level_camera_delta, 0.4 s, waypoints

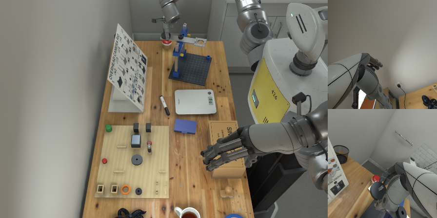R 12 999 1253, -2 100 0, -3 0 100, 54, tips 12 12 134, 26 83 136, 7 82 135, -11 47 61. L 145 570 280, -48 87 -11, 86 49 15, 104, tips 9 10 133, 25 -112 135, 6 -113 135, -11 -113 131. Base. Camera 1229, 0 81 59, 100 0 0

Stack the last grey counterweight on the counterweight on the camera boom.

R500499501500500500510t500499500i499508500m500509500r500498509 L500500501
